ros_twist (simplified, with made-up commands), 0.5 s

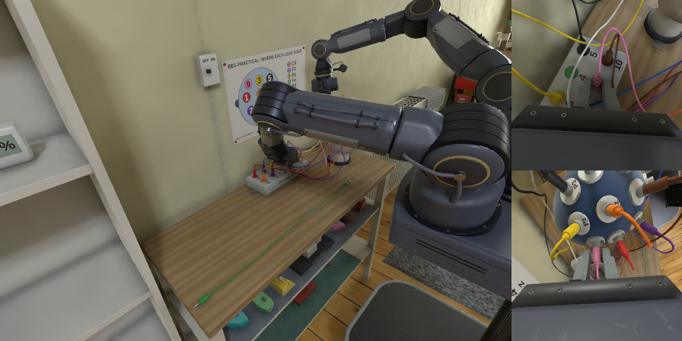R 577 -183 239, -15 4 -99, -93 34 15, 18. L 627 0 61, 23 -63 -74, -94 -34 0, 18. Base. Camera -1 703 577, 66 -56 -50, -68 -73 -9

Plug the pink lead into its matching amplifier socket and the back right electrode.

right_twist: {linear: {x: 0.008, y: 0.012, z: 0.045}, angular: {x: 0.00, y: -0.01, z: 0.00}}
right_gripper: {position: 0.018}
left_twist: {linear: {x: -0.013, y: 0.030, z: 0.057}, angular: {x: 0.02, y: 0.00, z: 0.00}}
left_gripper: {position: 0.018}
cmd_vel: {linear: {x: 0.000, y: 0.000}, angular: {z: 0.000}}
